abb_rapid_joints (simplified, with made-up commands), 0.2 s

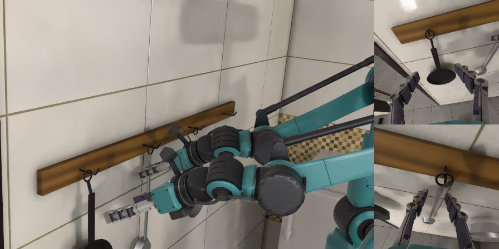R joints -23 -2 121 -42 43 51, 586 -68 1489, 85 -14 -51, -16 -99 0, 47. L joints 10 -21 114 30 35 -35, 517 191 1506, 86 -13 -50, -16 -99 -1, 91. Torso joints 489. Camera 103 1008 1949, 32 -91 -26, -93 -35 8
T_ROB_R: MoveAbsJ [-23.1,-2.1,121.0,-41.7,43.4,51.1], v10, fine, tool0;
T_ROB_R: g_MoveTo 47.2;
T_ROB_L: MoveAbsJ [9.9,-21.5,113.7,29.5,34.7,-35.1], v10, fine, tool0;
T_ROB_L: g_MoveTo 91.1;
Set_torso [489.5];

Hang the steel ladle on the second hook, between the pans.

T_ROB_R: MoveAbsJ [-23.2,-2.2,120.9,-41.7,43.5,51.1], v10, fine, tool0;
T_ROB_R: g_MoveTo 50.2;
